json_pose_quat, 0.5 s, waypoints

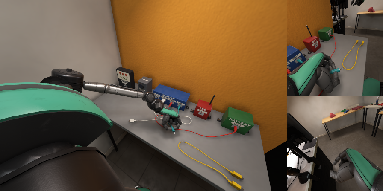R 611 -402 240, 77 -13 -63, -28 -95 -15, 10, tips 15 29 124, 15 65 125, 7 44 74, -10 40 66, -21 39 60. L 401 170 57, -28 -41 -87, -83 56 0, 1, tips 18 -34 106, 19 -56 108, 7 -45 63, -10 -43 56, -22 -42 51. Base. Head 43 38. Camera 85 60 553, 55 54 -64, 69 -73 -3
{"right": {"position": [0.611, -0.402, 0.240], "rotation": [0.004, -0.887, 0.161, -0.432], "gripper": 0.010, "thumb": [0.015, 0.029, 0.124], "index": [0.015, 0.065, 0.125], "middle": [0.007, 0.044, 0.074], "ring": [-0.010, 0.040, 0.066], "little": [-0.021, 0.039, 0.060]}, "left": {"position": [0.401, 0.170, 0.057], "rotation": [0.227, 0.456, -0.852, 0.120], "gripper": 0.001, "thumb": [0.018, -0.034, 0.106], "index": [0.019, -0.056, 0.108], "middle": [0.007, -0.045, 0.063], "ring": [-0.010, -0.043, 0.056], "little": [-0.022, -0.042, 0.051]}, "base": [0.000, 0.000, 0.000], "head": [0.756, 0.655]}

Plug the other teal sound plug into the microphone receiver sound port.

{"right": {"thumb": [0.016, 0.029, 0.124], "index": [0.015, 0.064, 0.125]}, "left": {"position": [0.430, 0.154, 0.061], "rotation": [0.179, 0.684, -0.685, 0.177], "gripper": 0.000, "thumb": [0.019, -0.041, 0.103], "index": [0.020, -0.050, 0.104], "middle": [0.007, -0.045, 0.064], "little": [-0.021, -0.042, 0.052]}}
